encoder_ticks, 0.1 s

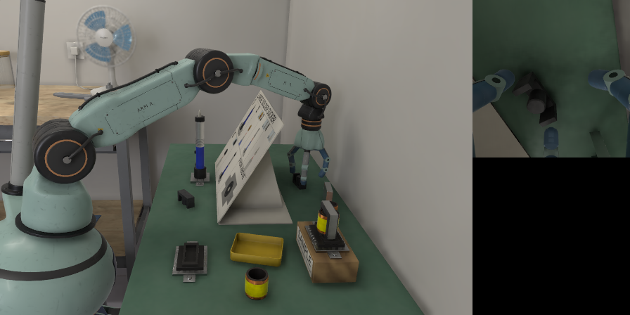R joints 5 48 50 1 71 75, 639 -58 38, -1 0 -100, 17 -98 0, 86, tips 0 -51 147, 44 25 147, -44 25 147. Torso joints 149. Base. Camera -166 -859 501, 52 78 -35, 83 -55 3
2106,2599,2617,2062,2850,2897,86,0,-51,147,44,25,147,-44,25,147,149,0,0,2048

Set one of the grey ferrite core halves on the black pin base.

2107,2602,2630,2062,2834,2897,86,0,-51,147,44,25,147,-44,25,147,149,0,0,2048
